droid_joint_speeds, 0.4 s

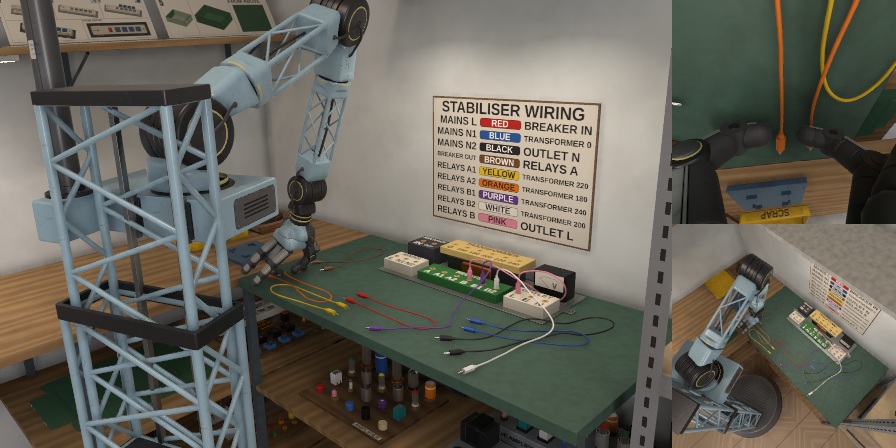R joints 16 61 22 120 102 0 99, 570 128 852, 3 33 -94, -90 42 12, 25, tips 0 -25 158, 30 125 157, 0 23 160, -30 124 157. Torso joints 706. Camera -857 -792 1505, 85 45 -29, 45 -89 -5

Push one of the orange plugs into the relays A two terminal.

[-0.02, 0.05, 0.08, -0.07, 0.02, -0.08, 0.02, 0.83, 0.000, 0.000, 0.000, 0.000, 0.000, 0.000, 0.000, 0.000, 0.000, 0.000, 0.000, 0.000, 0.000]
